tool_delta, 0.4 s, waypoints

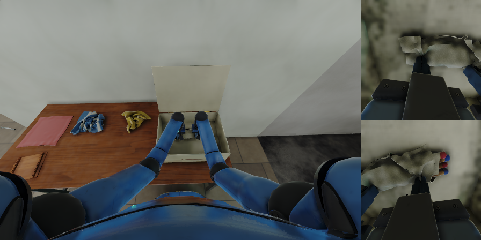R 125 792 443, 0 100 0, 100 0 3, 4. L -14 792 438, 0 100 0, 100 0 4, 3. Base. Camera 833, 0 80 60, 100 0 0

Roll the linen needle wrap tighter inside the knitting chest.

R499500502500500500498 L500500502500500500499 B500500500
